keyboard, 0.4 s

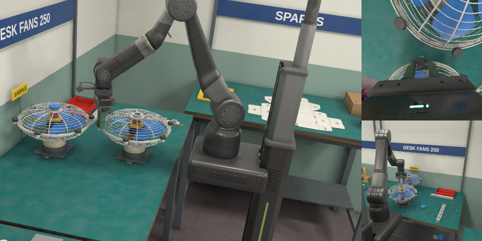R -229 712 1579, -1 100 0, -34 0 94, 31. Base. Camera 865, 4 39 92, 99 -12 0

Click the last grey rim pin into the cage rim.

> a1 r14 w1 z5
